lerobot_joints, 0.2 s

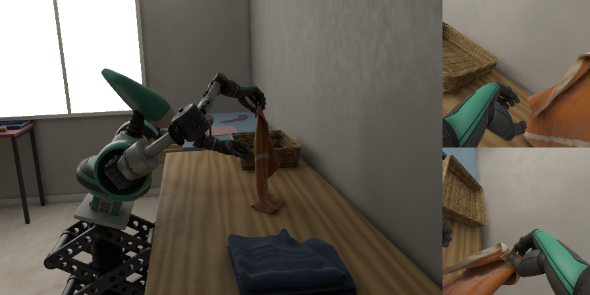R joints 143 19 -87 88 73 -59 24, 613 93 1126, 59 -3 -81, 54 76 37, 0, tips 21 46 121, 21 65 127, 4 57 125, -12 53 122, -27 56 109. L joints 94 86 -79 139 20 -40 149, 566 179 922, 55 -75 -36, -81 -59 -1, 40, tips 15 -20 124, 21 -74 125, 4 -75 125, -12 -75 122, -27 -77 109. Torso joints 103. Base. Camera 340 -1576 1393, 7 97 -24, 100 -8 -4
{"right_j1.pos": 143.1, "right_j2.pos": 18.7, "right_j3.pos": -87.5, "right_j4.pos": 88.2, "right_j5.pos": 73.1, "right_j6.pos": -58.7, "right_j7.pos": 23.9, "right_grip.pos": 0, "right_thumb_x.pos": 21.1, "right_thumb_y.pos": 45.6, "right_thumb_z.pos": 121.4, "right_index_x.pos": 21.2, "right_index_y.pos": 64.5, "right_index_z.pos": 126.6, "right_middle_x.pos": 4.0, "right_middle_y.pos": 57.0, "right_middle_z.pos": 125.0, "right_ring_x.pos": -12.4, "right_ring_y.pos": 53.4, "right_ring_z.pos": 121.9, "right_little_x.pos": -27.4, "right_little_y.pos": 55.6, "right_little_z.pos": 109.3, "left_j1.pos": 93.9, "left_j2.pos": 86.5, "left_j3.pos": -79.0, "left_j4.pos": 139.3, "left_j5.pos": 19.7, "left_j6.pos": -40.2, "left_j7.pos": 149.3, "left_grip.pos": 42, "left_thumb_x.pos": 15.1, "left_thumb_y.pos": -19.5, "left_thumb_z.pos": 123.8, "left_index_x.pos": 21.1, "left_index_y.pos": -74.1, "left_index_z.pos": 125.2, "left_middle_x.pos": 4.3, "left_middle_y.pos": -74.8, "left_middle_z.pos": 125.0, "left_ring_x.pos": -12.4, "left_ring_y.pos": -75.1, "left_ring_z.pos": 121.8, "left_little_x.pos": -27.5, "left_little_y.pos": -77.1, "left_little_z.pos": 109.5, "t1.pos": 102.9, "forward.pos": 0.0, "left.pos": 0.0, "turn_left.pos": 0.0}

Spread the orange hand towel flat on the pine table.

{"right_j1.pos": 143.1, "right_j2.pos": 18.7, "right_j3.pos": -87.5, "right_j4.pos": 88.2, "right_j5.pos": 73.1, "right_j6.pos": -58.7, "right_j7.pos": 23.8, "right_grip.pos": 0, "right_thumb_x.pos": 19.2, "right_thumb_y.pos": 68.7, "right_thumb_z.pos": 108.9, "right_index_x.pos": 20.0, "right_index_y.pos": 40.9, "right_index_z.pos": 117.7, "right_middle_x.pos": 4.4, "right_middle_y.pos": 50.4, "right_middle_z.pos": 121.1, "right_ring_x.pos": -12.4, "right_ring_y.pos": 54.2, "right_ring_z.pos": 121.9, "right_little_x.pos": -27.4, "right_little_y.pos": 55.6, "right_little_z.pos": 109.3, "left_j1.pos": 93.0, "left_j2.pos": 82.7, "left_j3.pos": -78.9, "left_j4.pos": 138.7, "left_j5.pos": 16.6, "left_j6.pos": -43.7, "left_j7.pos": 152.6, "left_grip.pos": 42, "left_thumb_x.pos": 15.3, "left_thumb_y.pos": -19.4, "left_thumb_z.pos": 123.8, "left_index_x.pos": 21.1, "left_index_y.pos": -74.3, "left_index_z.pos": 125.2, "left_middle_x.pos": 4.3, "left_middle_y.pos": -74.7, "left_middle_z.pos": 125.0, "left_ring_x.pos": -12.4, "left_ring_y.pos": -74.9, "left_ring_z.pos": 121.7, "left_little_x.pos": -27.5, "left_little_y.pos": -77.0, "left_little_z.pos": 109.5, "t1.pos": 103.0, "forward.pos": 0.1, "left.pos": 0.0, "turn_left.pos": 0.0}
